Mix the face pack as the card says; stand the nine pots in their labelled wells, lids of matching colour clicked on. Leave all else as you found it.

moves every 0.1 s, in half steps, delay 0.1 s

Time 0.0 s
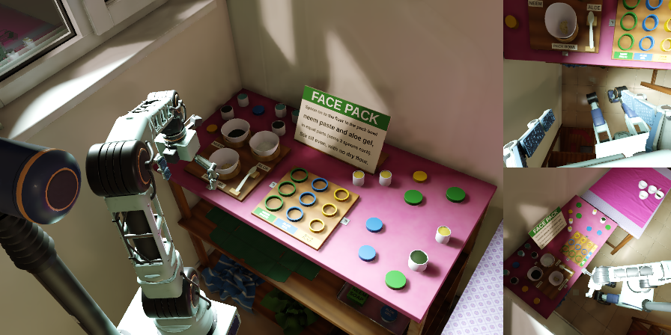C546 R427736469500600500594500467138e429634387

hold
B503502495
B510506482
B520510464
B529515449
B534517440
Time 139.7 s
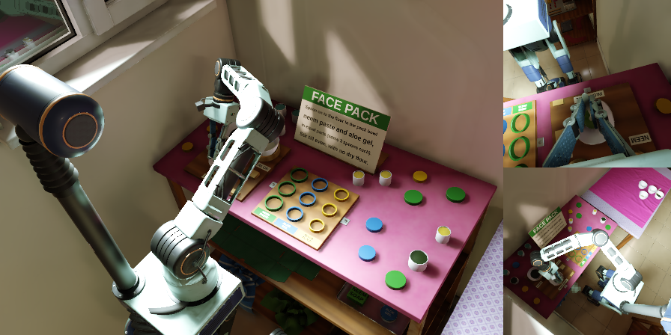C546 R434760520469586460421500561012e483683466

R518498482497500504500e521506487
R526502484506500497500
R521506503513500490500
R506506517516500486500
R487506510514500486500
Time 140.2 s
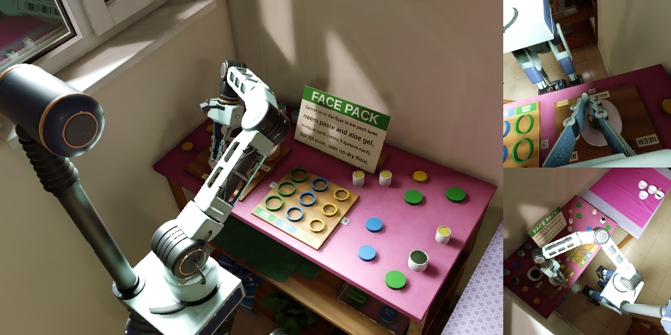C546 R438760518468586460421499561012e486683463

R475506491513500488500
R471506480517500488500
R473508477519500488500
R484506486513500492500
hold
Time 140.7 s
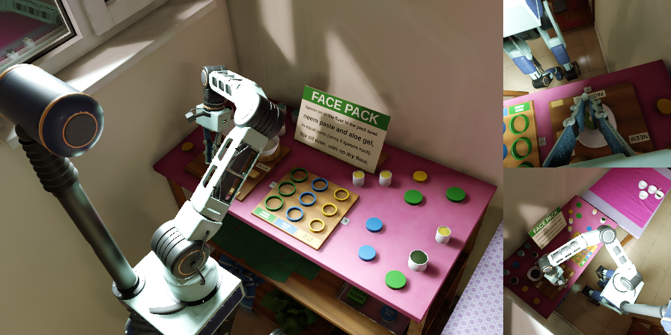C546 R432762515480594474421500561012e483672458

hold
hold
hold
hold
hold
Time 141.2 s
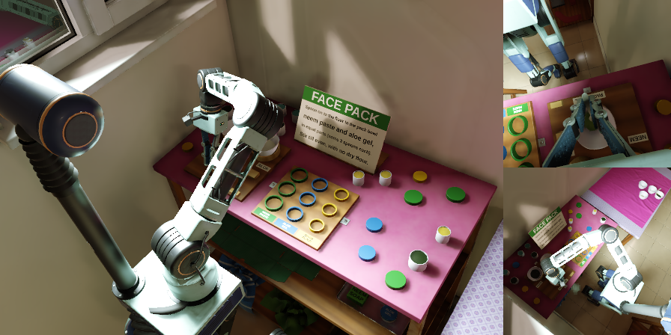C546 R431763515481595475421500561012e483671457

hold
R506496511493500505500
R509492523485500510500
R504492530480500515500
R495490527478500517500
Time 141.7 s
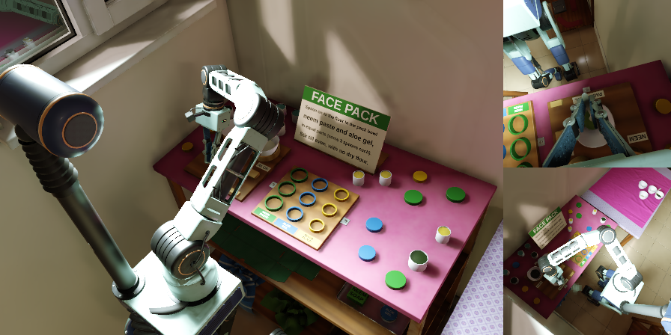C546 R432762518477593470421500561012e483675460

R494492513480500515500
R498494496483500512500
R514496484
R530500480502500500500
R529504494511500493500
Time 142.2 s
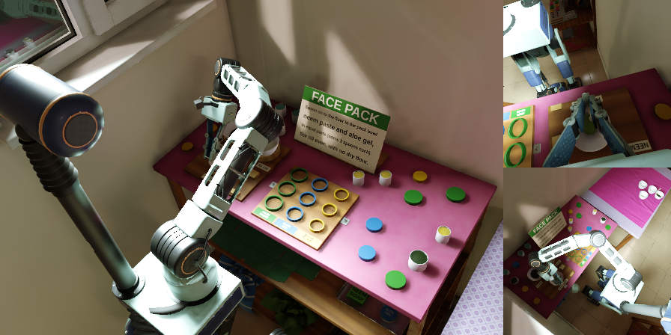C546 R433760520467583456421500561012e483685468

R518506512516500486500
R495504523
R477502521
R475498507493500507500
R486494488485500512500
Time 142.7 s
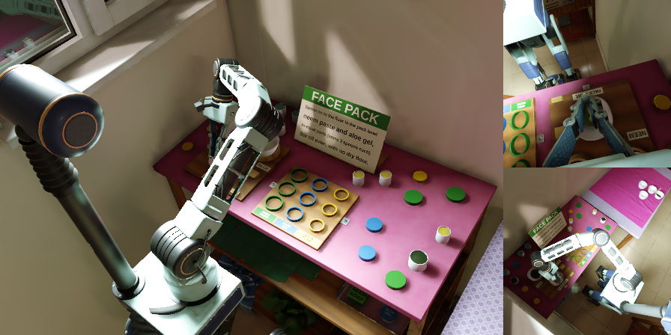C546 R435761522472589463421501561012e482681466

R511496474487500510500e520522495
R527498472e525504479
R530502486507500495500e519486473
R521504505515500490500e505476479
R498504518511500491500
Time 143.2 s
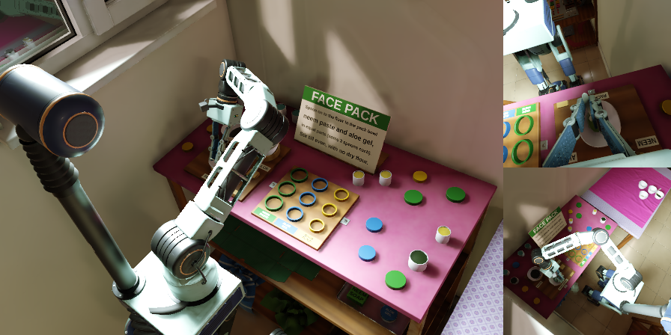C546 R437760517468585459421500561012e486683464

R479502523
R473498512493500505500
R481494492485500512500
R501494478485500512500
R518496471491500507500
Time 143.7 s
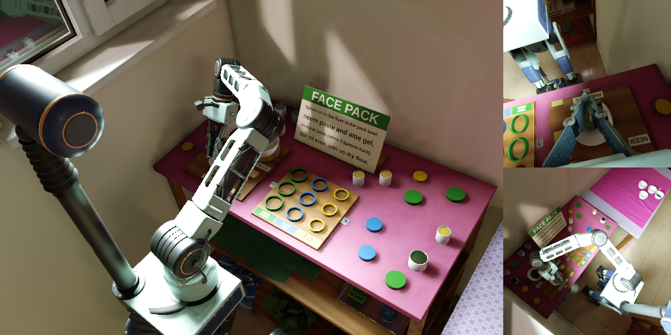C546 R434760520468585458421500561012e483684467

R528502482502500500500
R524504499511500491500
R502504516513500488500
R481502525
R470500516496500502500
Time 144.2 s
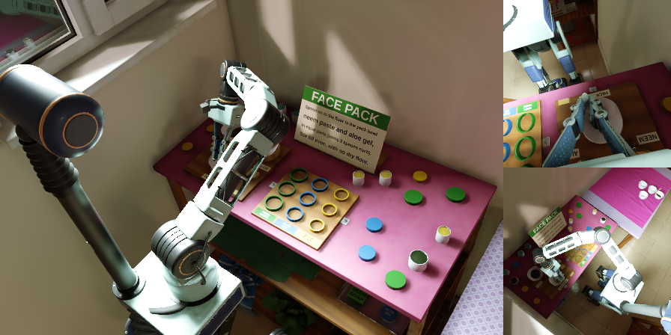C546 R438760518470587461421500561012e486682463

R472496502487500512500
R492494485486500514500
R513496474487500510500
R525500479498500500500
R524504495509500493500
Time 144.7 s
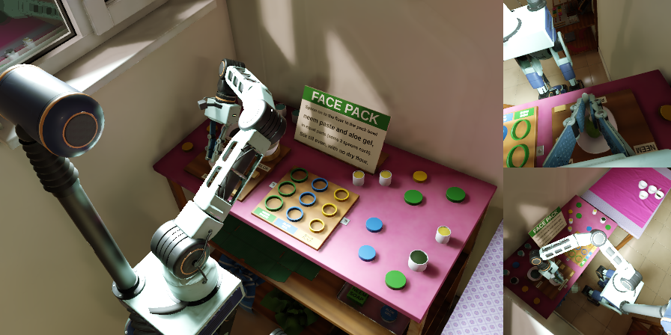C546 R435759517464581453421500561012e485686467

R506504515515500490500
R485504526511500491500
R471500522500500498500
R469496510489500507500
R485494492485500512500
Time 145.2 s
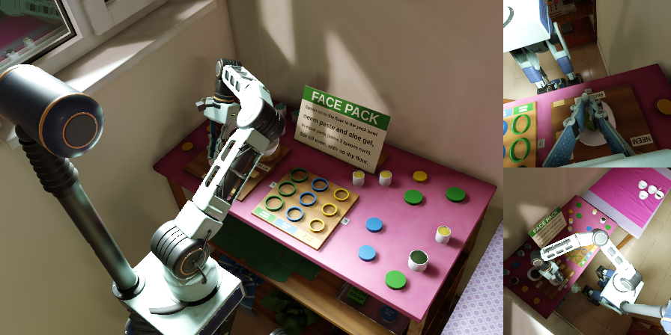C546 R435760519469586459421500561012e483683466

R503496477487500512500
R508496481497500504500
R503500494502500498500
R500498502
R502496504
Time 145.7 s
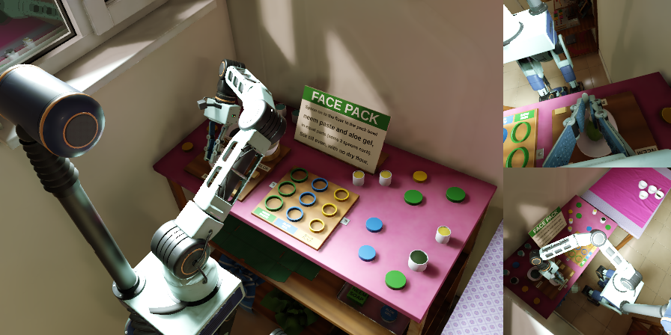C546 R433759517464580453421500561012e484686467

R502498502502500500500
hold
R500500500
hold
hold
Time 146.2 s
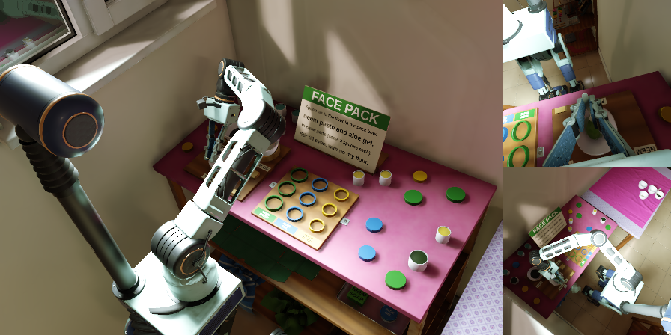C546 R433759517464581454421500561012e484685467

hold
R500496500
R500492498
R498488496e503498496
R498486496502500498500e503492492
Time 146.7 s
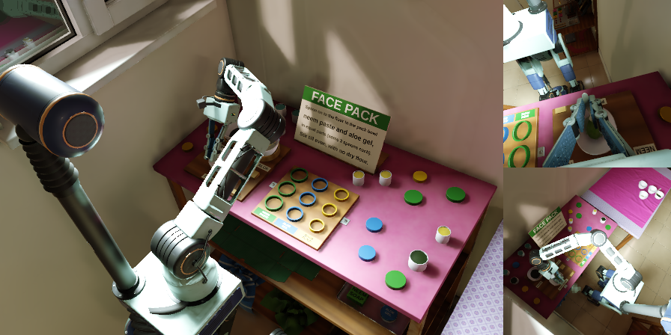C546 R433758517464581454421500561012e484685467

R498484496505500495500e500482488
R496482497507500495500
R498488496
hold
hold
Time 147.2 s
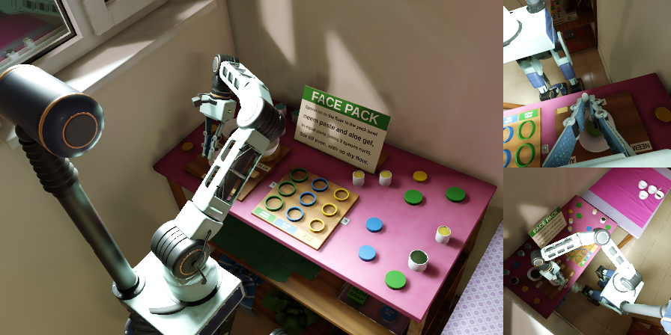C546 R432754516467584457421500561012e484681464

hold
hold
hold
hold
hold
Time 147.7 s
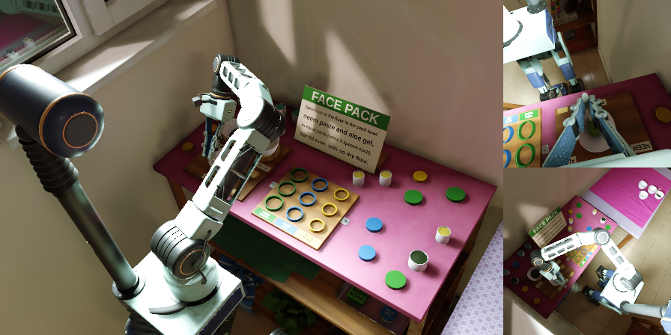C546 R432754516467584457421500561012e484681464

hold
hold
hold
R495494495509500493500
R491488489518500486500
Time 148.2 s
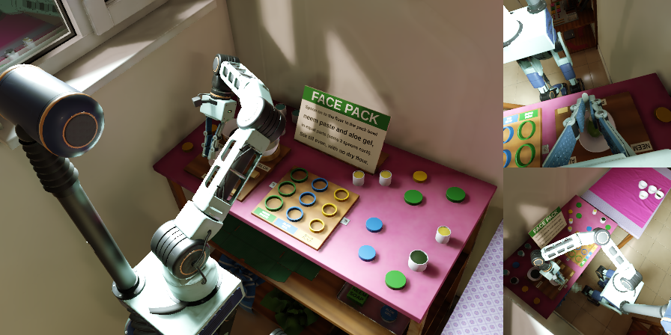C546 R432754516467584457421500561012e484681464

R488484485526500481500
R490486485527500478500
R492488485527500478500
R496492484527498476500
R504498483527496476500
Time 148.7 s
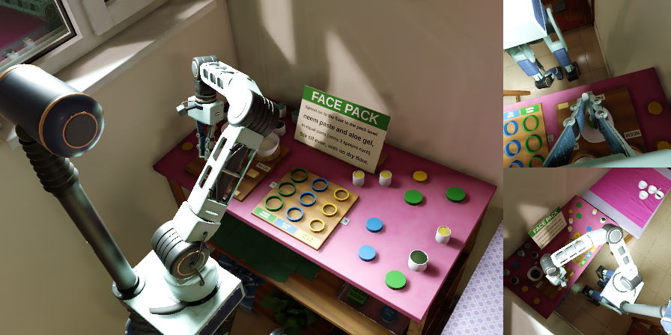C546 R430751513483596477421500561012e481665452

R512506480525496477500
R521512479523496475500
R530516480523494473500
R534520481523492473500
R540524479523492473500
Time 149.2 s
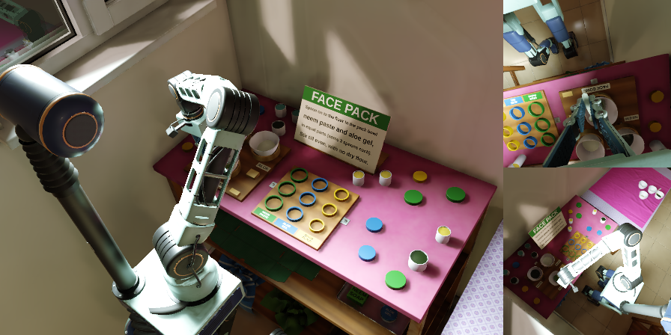C546 R434753507507600501419505558012e471650437

R542526480523492473500e452466460
R542526480523494473500
R542528482521494473500
R542532484521492473500
R537546489517494478500
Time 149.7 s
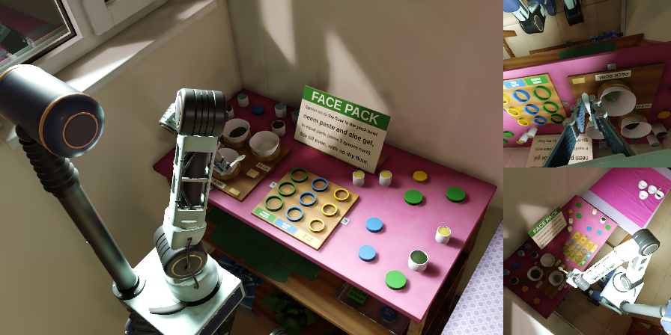C546 R445760502531592523418514555012e457640427

R529558490514496484500
R516560496
R502554500502498498500
R498540502
R500526502500500500518
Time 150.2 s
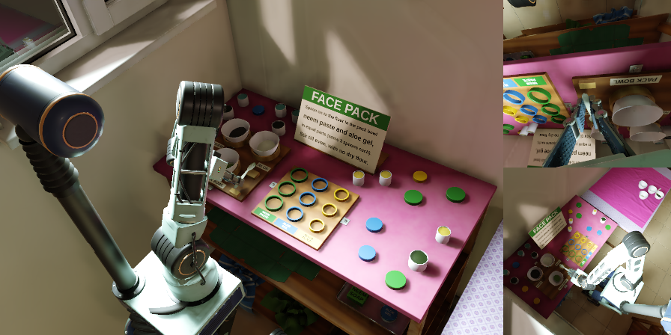C546 R451775500541585533417519553012e458644438

R500512500
R500504500
hold
hold
hold
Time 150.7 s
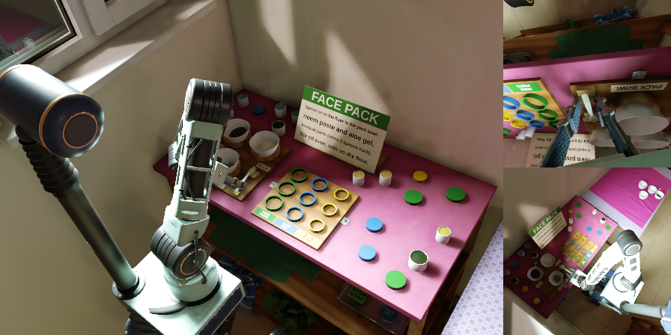C546 R451779500541585533417519553030e460647442

hold
hold
R500496500
R500480500
R500464500
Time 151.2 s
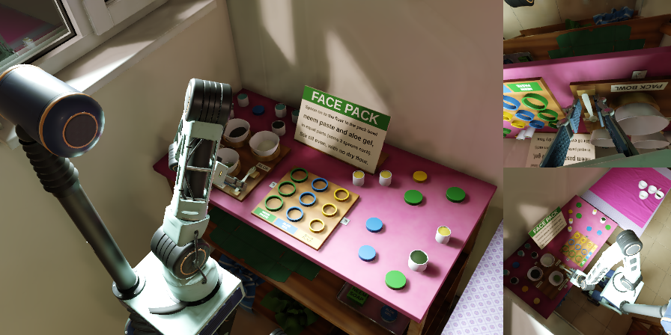C546 R451778500541585533417519553030e460646442

R500456498e475472451
R500458498
R500474500
hold
R500500502
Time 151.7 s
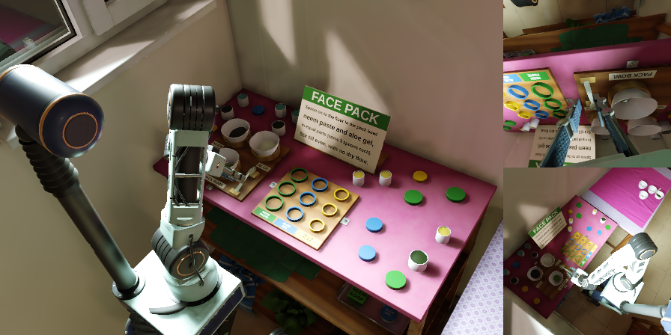C546 R451768500541585533417519553030e454640431

hold
R502498500502502500526
R512496500504510503500
R526492499507522511500
R544486498511534519500
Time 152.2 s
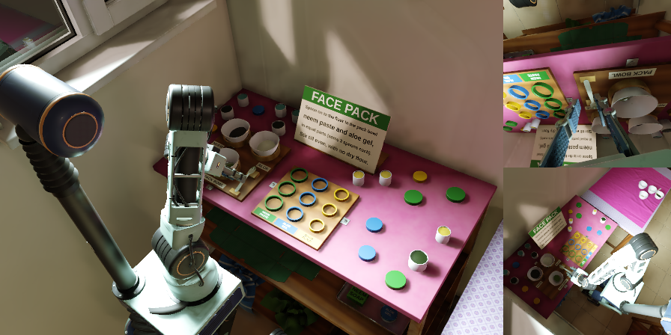C546 R452768500541585533419517556039e453640430

R554484499515544524500
R559484500515550524500
R558484498515552524500
R561484500515552522500e511498476
R558486498513552523500
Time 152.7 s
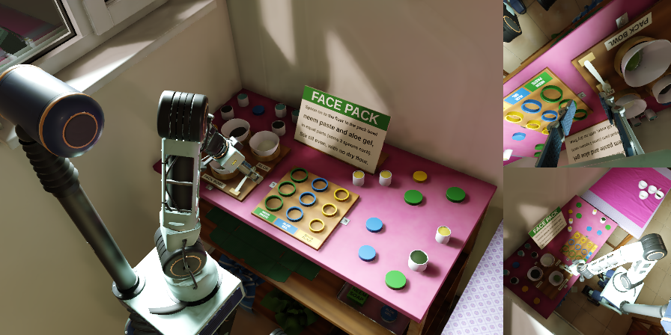C546 R467764500535589528448494585056e451637421

R558488498513552523500
R559488500513552521500
R561490500511552519500
R560492498511552519500
R558492498511554519500
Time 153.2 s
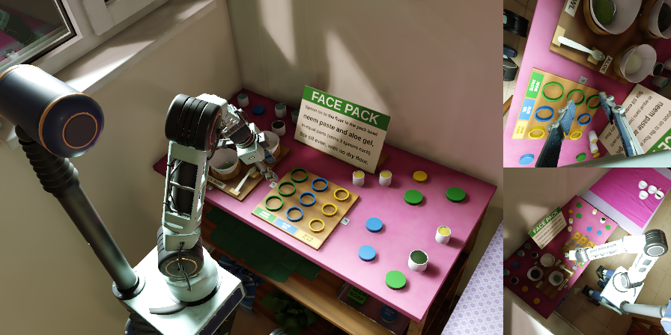C546 R483761500528593523497477597056e458638417

R559492500511554519500
R561494500509554519500
R558496498506556517500
R557496501506556515500e539518505
R559498500506554515500
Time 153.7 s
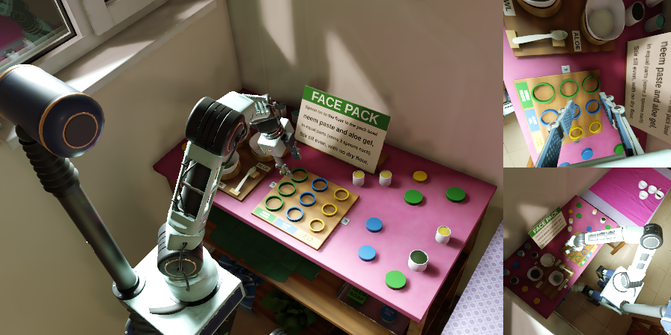C546 R497759500522596518545474585056e467642417

R560500498506554515500
R559500500506556513500
R559500500504556514500
R559502500504556514500
R559504500502556512500
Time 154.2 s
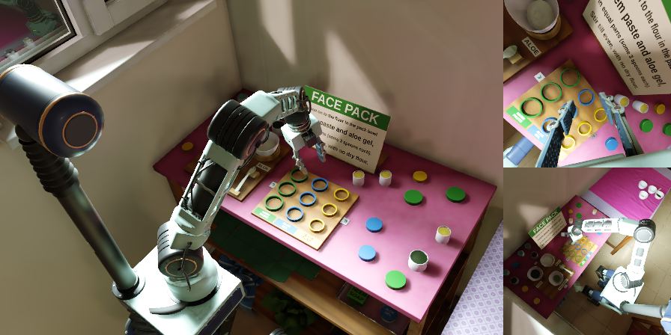C546 R515759501514598512588482544056e477648420

R559504502502556512500
R559506502501556510500
R561508500499558510500
R559508500499558510500
R561510500499556508500
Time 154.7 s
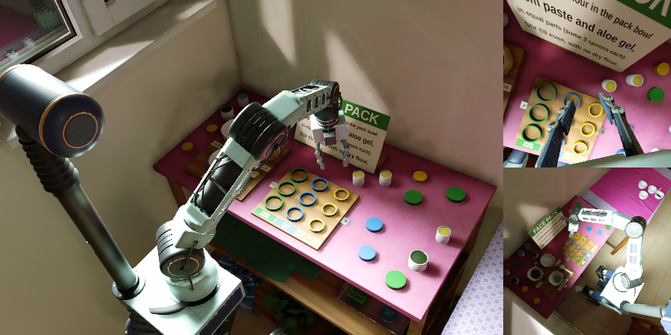C546 R531760501507600506599493492056e486656426

R559510500497556508500e534542526
R557512501497554506500e534546528
R546512500497546504500
R532510500497532504500
R516518500498516502500
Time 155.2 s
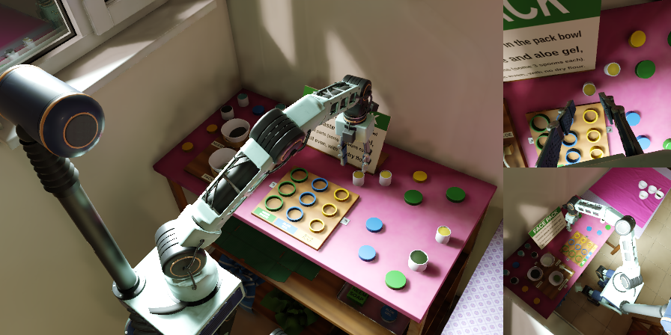C546 R546763501500600501583500445056e495667433

R506530499
R500532500
R500530500
R500520500
R500508500
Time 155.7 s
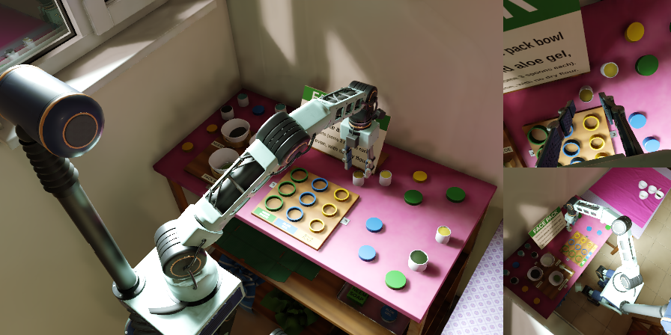C546 R549770501499600500579500439056e497671436

hold
hold
R500486500
R500474502
R503474506
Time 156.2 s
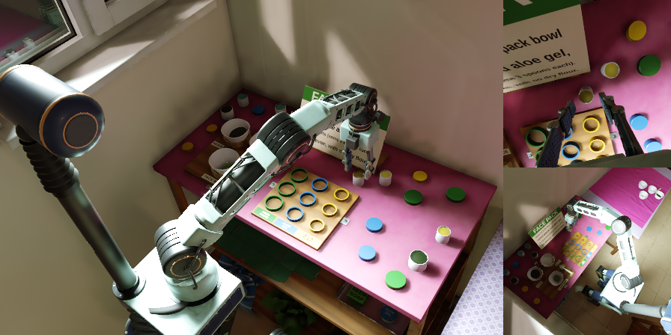C546 R549770501499600500579500439056e497671436

R505486509
R503506508
R500522502
R500520500
hold
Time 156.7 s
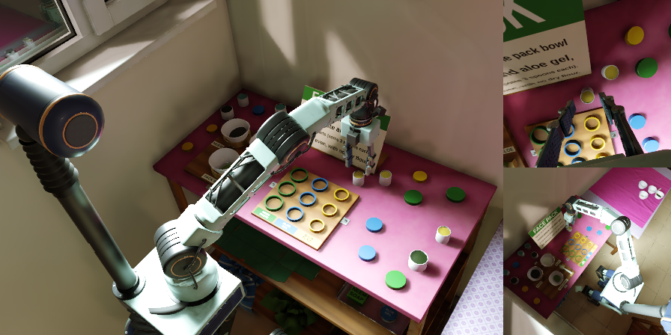C546 R549769502499600500579500439056e497672437

hold
hold
R502508500
R502520500
R500530500
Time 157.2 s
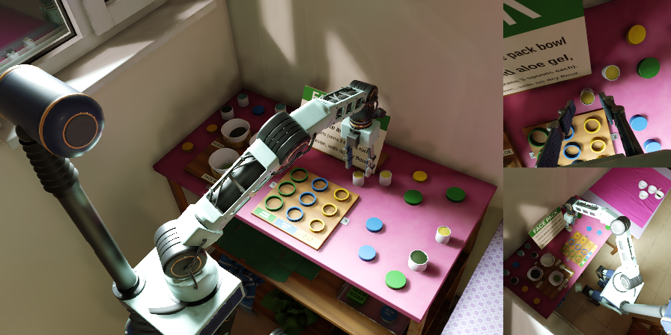C546 R549770502500600500579500439056e497672437

R500534500
R500532500
R500524498
R500512500
hold
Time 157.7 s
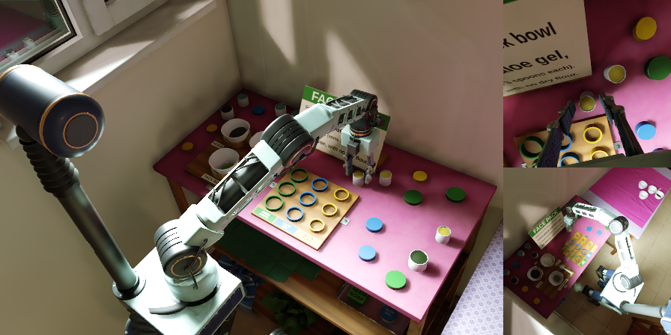C546 R549778502499600500579500439056e499675438

hold
R500500500500500500475
hold
hold
hold
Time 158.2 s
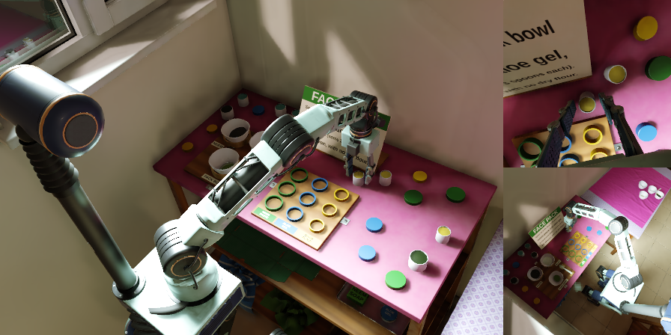C546 R550779502500600500579500439050e499675438

hold
hold
R500498500
R500486498500500500495
R498472496
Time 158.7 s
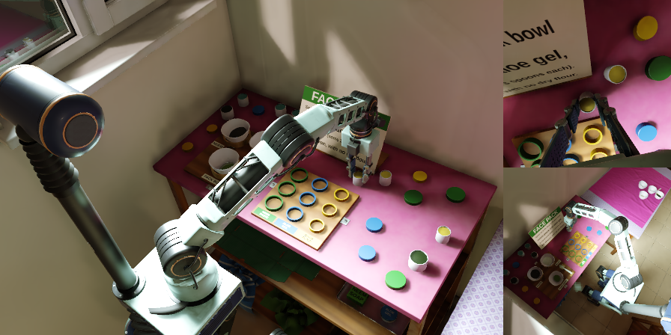C546 R550779502499600500579500439035e499675438

R484456484
R469448466
R455460445e467436448
R443484435e464440444
R436500430e459442449
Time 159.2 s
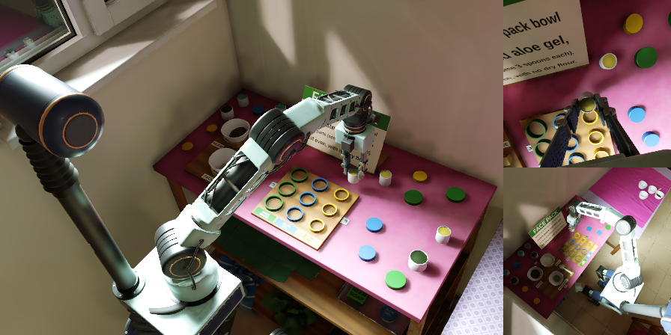C546 R543769495500600500579500439034e493664431

R434502430e456448453
R439506431e456454457
R443508437e461464465
R458508453
R474506471
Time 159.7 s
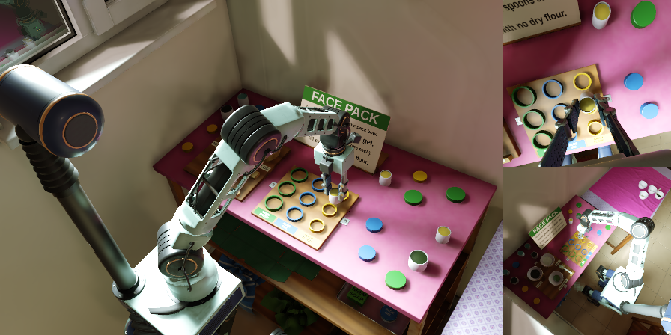C546 R527769477500600500579500439034e481650418

R488504487
hold
hold
hold
R500506500
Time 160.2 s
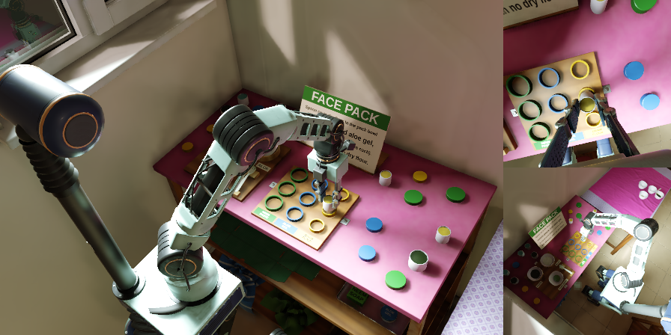C546 R523770473500600500579500439034e479648416

R500514500
R500518500
R500520502
R500520502
R502516500500500500510
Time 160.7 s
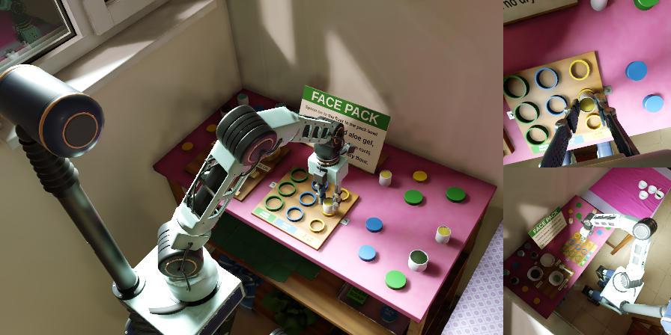C546 R523774473499600500579500439034e481650417

R500508500
hold
R500500500
R502498500
R500484500
